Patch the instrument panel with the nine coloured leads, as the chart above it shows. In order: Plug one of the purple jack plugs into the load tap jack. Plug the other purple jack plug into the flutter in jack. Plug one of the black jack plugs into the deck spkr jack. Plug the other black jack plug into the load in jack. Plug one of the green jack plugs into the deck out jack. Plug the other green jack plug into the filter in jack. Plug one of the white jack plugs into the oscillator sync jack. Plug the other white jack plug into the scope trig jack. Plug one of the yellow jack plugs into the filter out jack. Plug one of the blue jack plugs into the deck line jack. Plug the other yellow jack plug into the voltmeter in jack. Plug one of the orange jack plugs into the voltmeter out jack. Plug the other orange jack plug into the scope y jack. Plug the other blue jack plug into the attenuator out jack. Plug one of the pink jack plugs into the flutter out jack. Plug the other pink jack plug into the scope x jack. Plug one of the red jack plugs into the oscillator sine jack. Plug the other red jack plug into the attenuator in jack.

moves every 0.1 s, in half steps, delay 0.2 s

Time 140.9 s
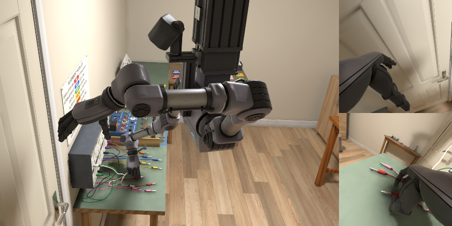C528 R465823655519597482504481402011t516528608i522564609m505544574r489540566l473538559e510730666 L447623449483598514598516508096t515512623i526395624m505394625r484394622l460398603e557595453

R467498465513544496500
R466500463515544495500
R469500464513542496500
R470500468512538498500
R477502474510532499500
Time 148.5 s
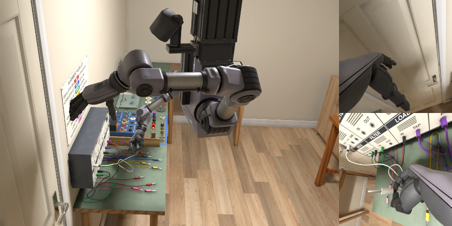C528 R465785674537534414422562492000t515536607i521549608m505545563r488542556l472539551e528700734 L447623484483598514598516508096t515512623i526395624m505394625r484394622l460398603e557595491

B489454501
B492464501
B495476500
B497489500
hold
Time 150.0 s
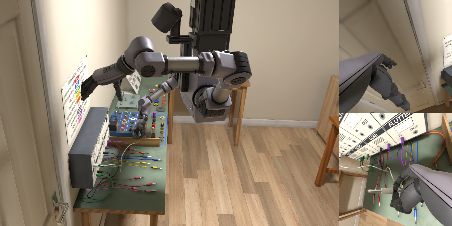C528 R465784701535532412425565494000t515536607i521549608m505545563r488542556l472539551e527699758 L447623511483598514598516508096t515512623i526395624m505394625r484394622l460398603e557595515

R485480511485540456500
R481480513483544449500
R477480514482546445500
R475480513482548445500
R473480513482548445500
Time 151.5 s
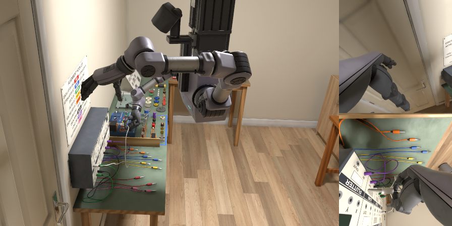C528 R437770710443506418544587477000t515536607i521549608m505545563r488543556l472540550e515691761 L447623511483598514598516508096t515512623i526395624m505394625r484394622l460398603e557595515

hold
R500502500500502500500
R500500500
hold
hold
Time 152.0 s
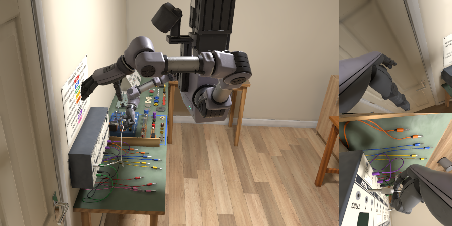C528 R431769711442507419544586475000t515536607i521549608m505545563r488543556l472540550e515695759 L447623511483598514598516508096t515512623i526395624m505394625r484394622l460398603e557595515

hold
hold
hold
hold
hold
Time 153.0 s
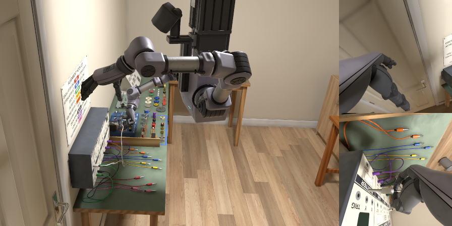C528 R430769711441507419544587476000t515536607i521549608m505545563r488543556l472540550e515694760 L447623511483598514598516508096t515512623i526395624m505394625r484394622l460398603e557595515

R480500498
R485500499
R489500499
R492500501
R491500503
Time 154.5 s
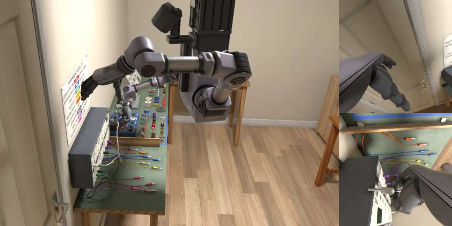C528 R423768718444507418540589480000t515536607i521549608m505545563r488543556l472540550e511699757 L447623511483598514598516508096t515512623i526395624m505394625r484394622l460398603e557595515

R516500497
R532500494500502500500
R535502480500506500500
R524504465500510500500
R515504461500510500500
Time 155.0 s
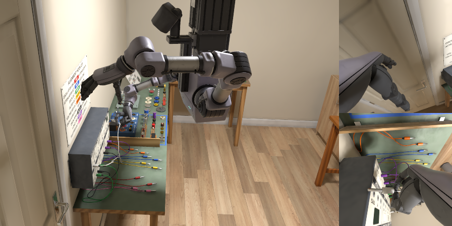C528 R427768717443508419540589480000t515536607i521549608m505545563r488543556l472540550e514693760 L447623511483598514598516508096t515512623i526395624m505394625r484394622l460398603e557595515

R511502469500508500500
R505500484
R501500496500502500500
R500500500
hold
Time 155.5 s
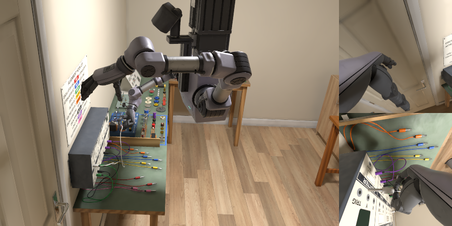C528 R430769710437507423539589477000t515536607i521549608m505545563r488543556l472540550e516691761 L447623511483598514598516508096t515512623i526395624m505394625r484394622l460398603e557595515

hold
hold
hold
hold
hold
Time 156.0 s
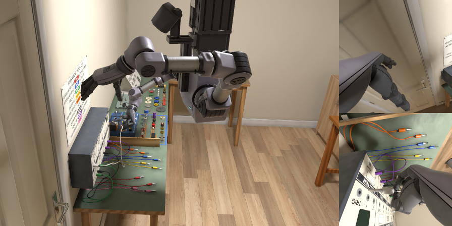C528 R430769710437507423538589477000t515536607i521549608m505545563r488543556l472540550e516691761 L447623511483598514598516508096t515512623i526395624m505394625r484394622l460398603e557595515

R497504492501486504500
R494506487504474505500
R488506489503478503500
R484502497
R483500499
R483500499
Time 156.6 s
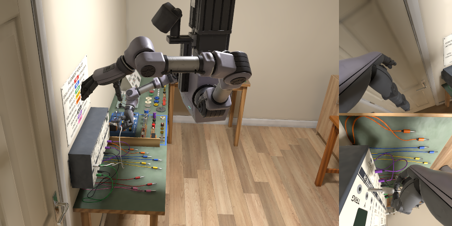C528 R428770708448507415539591484000t515536607i521549608m505545563r488543556l472540550e515700757 L447623511483598514598516508096t515512623i526395624m505394625r484394622l460398603e557595515

R485500501
R488500502
R490500501
R492500501
R497498509498502501500
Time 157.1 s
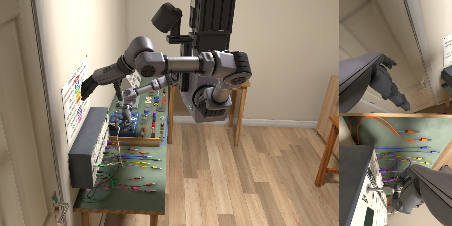C528 R425770708448507415539591484000t515536607i521549608m505545563r488543556l472540550e514703755 L447623511483598514598516508096t515512623i526395624m505394625r484394622l460398603e557595515

R501496523498504501500t502510496i500492495
R502496531499506498500t501506498i499495498m500500499
R497494535499506496500t502507498i500494497
R491494530497504497500
R491494522497504497500t502506498i500494496
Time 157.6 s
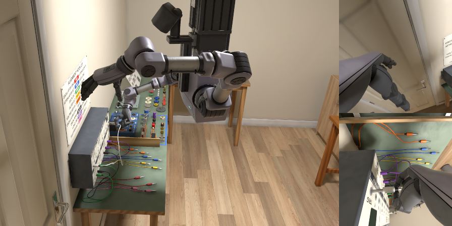C528 R424769713444507417540590481000t515539607i521547608m505545562r488543556l472540550e513700757 L447623511483598514598516508096t515512623i526395624m505394625r484394622l460398603e557595515

R492496513t502507497i499492495
Rt502508496i499491494
R495498504500500500500t503509496i499490493
Rt503510495i499489492
R498498501
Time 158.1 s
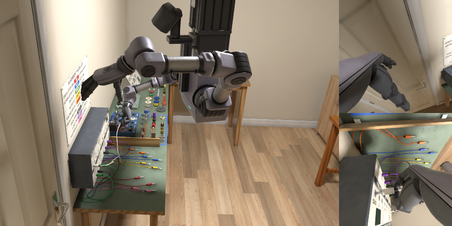C528 R424769716443507418541589479000t514540607i521548608m505545562r488543556l472540550e512699757 L447623511483598514598516508096t515512623i526395624m505394625r484394622l460398603e557595515

hold
hold
hold
R498500501
hold
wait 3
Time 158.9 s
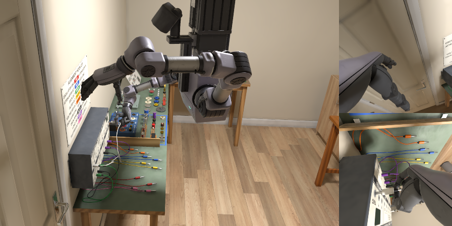C528 R424769716443507418541589479000t514541607i521547608m505545562r488543556l472540550e512699757 L447623511483598514598516508096t515512623i526395624m505394625r484394622l460398603e557595515

R496498501t503507496i499492494m500500502r500499501l500500501
R494498502t502500499i500502498m500499506r500498504l500499504
R494498502t502492502i501512501m500500508r500498507l500498505
R494498502t502490502i502514502m500500508r500500507l501497506
Rt501490502i501513501m500500508r500499506l500498506
Rt501494501i501507501m500500508
Rt500498500i500502500m500500507
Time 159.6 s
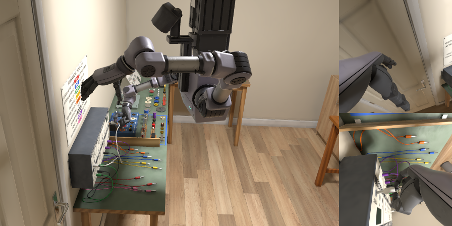C528 R423768716443507418541589479006t516532609i522561610m505544571r489541564l473537558e512699757 L447623511483598514598516508096t515512623i526395624m505394625r484394622l460398603e557595515

Ri500499500
hold
hold
R501500497499500498500m500501500
R504500501497502497500
R505500503m500501499
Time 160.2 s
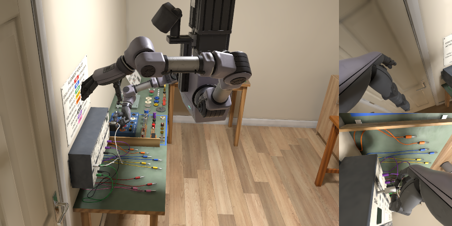C528 R423768716443507418541589479008t516530609i522563609m505543577r489540566l473537560e512699757 L447623511483598514598516508096t515512623i526395624m505394625r484394622l460398603e557595515

R508500504
Rm500500499
hold
hold
Rm500500499
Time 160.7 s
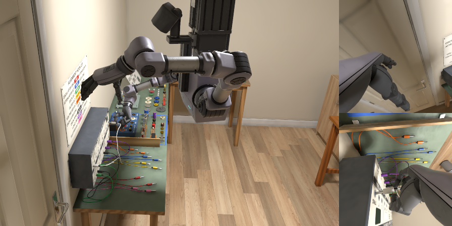C528 R424768717443506418542588478009t516530609i522563609m505544575r489540566l473537560e512698757 L447623511483598514598516508096t515512623i526395624m505394625r484394622l460398603e557595515

R502500499t500502500i500498500
R506502500502500499500t500505500i500495500
R511506501
Rt500504500i500495500
Ri500495500
R498500501t500502500i500495500
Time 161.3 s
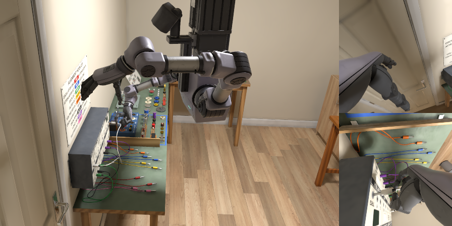C528 R426769717443507418542588478001t516534609i522558610m505544574r489540566l473537560e513697758 L447623511483598514598516508096t515512623i526395624m505394625r484394622l460398603e557595515

R496500501t500503500i500495500
R496500501t500498500i500497500
R496498501t501504497i500495497m500499499l500500499
R496498501t501510495i499491494m500500497r500500497l500500497
R494496502
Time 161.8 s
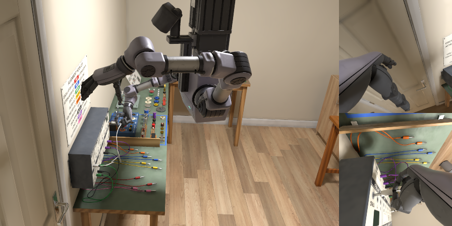C528 R425769717443507418542588478000t515535608i521553610m505544574r489540566l473537560e513698758 L447623511483598514598516508096t515512623i526395624m505394625r484394622l460398603e557595515

R494496502t502508497m500500497r500500497l500500497
R492496501m500500497r500500497l500500498
R488496502t502508496i499492495m500500497l500500498
R488498502t502510496i499491495m500500497r500500497l500500498
Rt503510495i499490494m500500497r500501497l500500498
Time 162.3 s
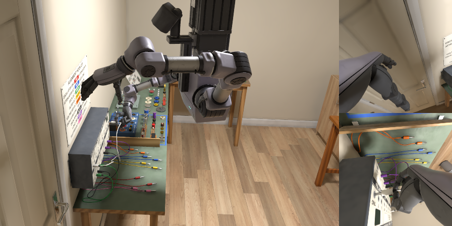C528 R424769718443507418542588478000t514538607i521552609m505544569r489540561l473537555e512698757 L447623511483598514598516508096t515512623i526395624m505394625r484394622l460398603e557595515

R492498501m500500497l500501498
Rm500500497r500501497l500501498
R494498502500500500500m500500497r500501498
hold
Rm500501498r500501499l500501499
Rt503508497
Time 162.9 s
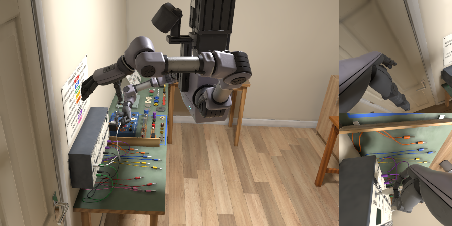C528 R424768717443507418543588478000t514540606i521552609m505544564r488542556l473538552e512699757 L447623511483598514598516508096t515512623i526395624m505394625r484394622l460398603e557595515

R498498501t503504499i500495497m500500502r500500502l500500501
R502498499t502496501i500504499m500500506r500499505l500499505
R503500501t502492502i501509501m500498509r500498509l501498506
R503502503t501491502i501509501m500499508r500498507l500499505
R508502504t501492501i501507501r500499505l500500504
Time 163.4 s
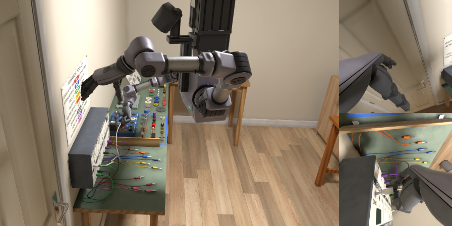C528 R424768717443507418542588478000t515537607i522556609m505544569r488541561l473538556e512698757 L447623511483598514598516508096t515512623i526395624m505394625r484394622l460398603e557595515

R508502504t501495501i500502500m500500503
Rt500499500
Rt500501500
R502500499
hold
Rt500501500
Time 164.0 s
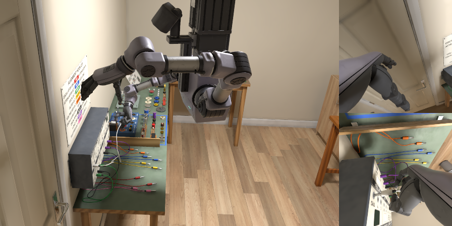C528 R425769718443507418542588478007t516530608i522562609m505543574r489540566l473538560e512697758 L447623511483598514598516508096t515512623i526395624m505394625r484394622l460398603e557595515

Rt500502500i500498500
R499500503t500505500i500495500
R499498503
R499498503i500495500
R498498501t500503500i500495500
Ri500495500
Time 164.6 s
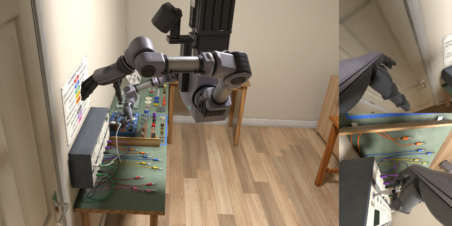C528 R425769718443507418542588478000t516535608i522557609m505543574r489540566l473538560e512697758 L447623511483598514598516508096t515512623i526395624m505394625r484394622l460398603e557595515

R497500499t500503500i500500499
R496500499t501502498i500497498
R494498500t501507496i499492495m500500497r500500498l500500498
R494498500t502509495i499489494r500500497
R491498499t502511495i499489494m500500497l500500497
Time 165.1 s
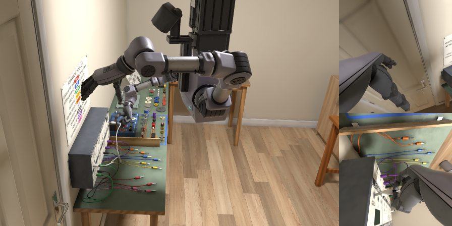C528 R425768718443507418543588478000t515537608i522554609m505543574r489540566l473538560e512697758 L447623511483598514598516508096t515512623i526395624m505394625r484394622l460398603e557595515

R489498499t503511494m500500497r500500497
R487498500m500500497r500500497l500500498
R487498500m500500497l500500498
Ri499490495m500500497r500500497l500500498
hold
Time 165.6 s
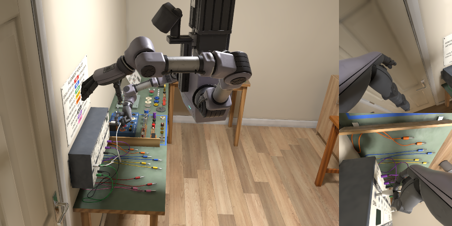C528 R424769718443508418543588478000t513538608i521552608m505543569r489540561l473538556e511699757 L447623511483598514598516508096t515512623i526395624m505394625r484394622l460398603e557595515

Rt504511495m500500497r500501497l500501498
hold
R491498499i499490494m500500497r500501498l500501498
R485496499501500502500
R476492497
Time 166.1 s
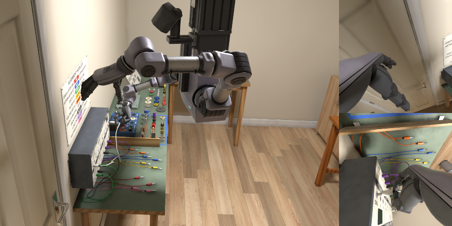C528 R423769718443508418543588478000t513538608i521552609m505543565r488541557l473539553e511699757 L447623511483598514598516508096t515512623i526395624m505394625r484394622l460398603e557595515

R468488498501500504500t504511494i499489494m500502499r500502499l500501499
R463486498
R459486497500500506500
R464486493
R464486493
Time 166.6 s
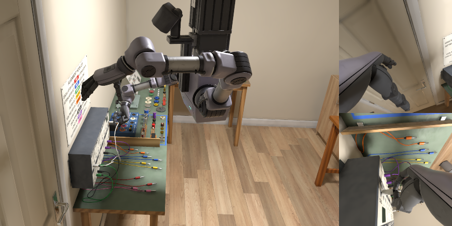C528 R420768718443508418542588479000t514539608i521553608m505545563r488543556l472540552e509702755 L448623511483598514598515508096t515512623i526395624m505394625r484394622l460398603e557595515

R466484494
R466486494
R474492498
R483498499501502502500
R492500501
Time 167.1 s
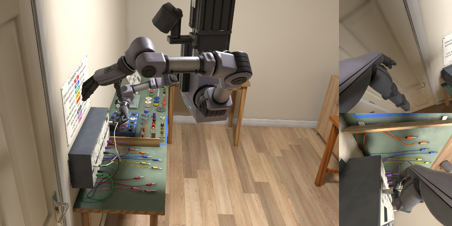C528 R420768718443507418542588478000t514540607i522554608m505545563r488543556l472540551e509703754 L448623511484598514598515508096t515512623i526395624m505394625r484394622l460398603e557595515

R498500501500500500500
R498500501
hold
hold
R497500499
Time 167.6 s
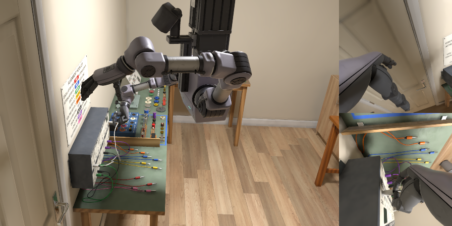C528 R420769718443508418543588478000t514538608i521552609m505545563r488543556l472540551e510702755 L447623511483598514598516508096t515512623i526395624m505394625r484394622l460398603e557595515

Rt503506496i500495496m500499503r500499503l500499501
R501498502t502498499i500504499m500499506r500497506l500498505
R504498507t502494501i501510501m500498509r500499507l501498506
R508498518t502493500i501510501m500499508r500499506l500498506
R518500528m500500506r500499505l500500504
R544502525501498504500t500498500i500502500
R572506514503492509500
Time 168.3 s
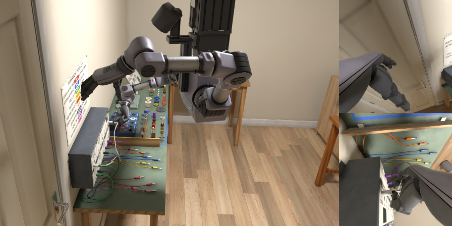C528 R421768721443507418542588478005t516532608i522561609m505543573r489541564l473537558e510699756 L447623511483598514598516508096t515512623i526395624m505394625r484394622l460398603e557595515

R583514504509478527500
R583518495517462545500
R577522489522452558500
R571522485523444564500
R563524481524440566500
